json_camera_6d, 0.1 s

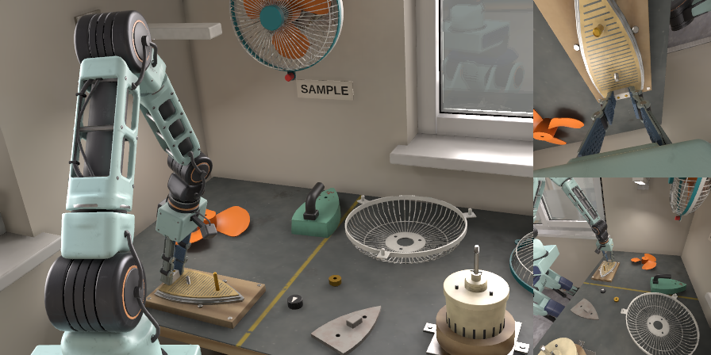R -203 201 1407, -20 81 55, -47 41 -78, 31. Camera 793, -11 -91 -41
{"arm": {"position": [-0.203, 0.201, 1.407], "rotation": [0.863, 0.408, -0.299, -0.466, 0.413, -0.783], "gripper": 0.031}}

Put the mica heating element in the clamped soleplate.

{"arm": {"position": [-0.202, 0.201, 1.407], "rotation": [0.863, 0.407, -0.299, -0.466, 0.414, -0.782], "gripper": 0.043}}
